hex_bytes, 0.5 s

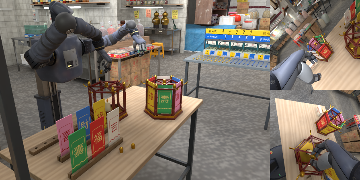R -213 358 1354, -39 92 -6, 91 39 12, 12, tips 15 33 124, 24 61 125, 6 60 125, -10 42 56, -22 42 51. L 22 301 1585, 0 100 0, -62 0 79, 40, tips 15 -19 124, 23 -75 126, 7 -74 125, -10 -41 66, -22 -39 60. Base. Camera 652, 0 34 94, 100 1 0

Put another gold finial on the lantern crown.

AD58599B1800800800FFC80080080080080080080080080080080080080080080080080080080080080094A800800800800800800800800800800800800800800800800800800
